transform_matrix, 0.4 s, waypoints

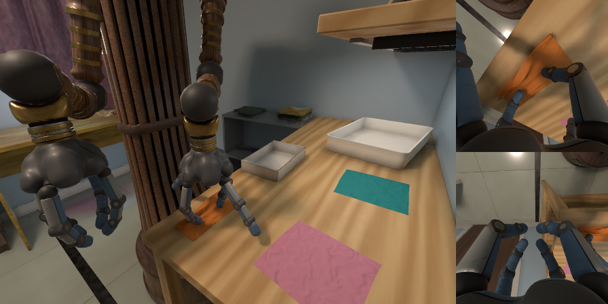R 411 -485 888, 18 0 -98, 68 72 12, 33, tips 0 -26 179, 26 0 179, 0 26 178, -26 0 179. L 481 -245 819, 0 0 -100, -1 100 0, 59, tips 0 39 178, 146 0 158, 0 -40 179, -145 0 158. Base. Camera 825 -540 1178, -62 68 -40, 75 66 -4
right matrix: -0.708 0.684 0.175 0.411 0.695 0.719 -0.003 -0.485 -0.129 0.119 -0.984 0.888; gripper: 0.033; thumb: 0.000 -0.026 0.179; index: 0.026 0.000 0.179; middle: 0.000 0.026 0.178; ring: -0.026 0.000 0.179
left matrix: -1.000 -0.008 -0.003 0.481 -0.008 1.000 0.001 -0.245 0.003 0.001 -1.000 0.819; gripper: 0.059; thumb: 0.000 0.039 0.178; index: 0.146 0.000 0.158; middle: 0.000 -0.040 0.179; ring: -0.145 0.000 0.158
base: 0.000 0.000 0.000

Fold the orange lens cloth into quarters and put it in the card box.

right matrix: -0.708 0.685 0.175 0.411 0.695 0.719 -0.004 -0.485 -0.129 0.119 -0.984 0.888
left matrix: -1.000 -0.008 -0.003 0.480 -0.008 1.000 0.000 -0.245 0.003 0.000 -1.000 0.816; thumb: 0.000 0.038 0.179; index: 0.146 0.000 0.157; middle: 0.000 -0.038 0.179; ring: -0.146 0.000 0.158
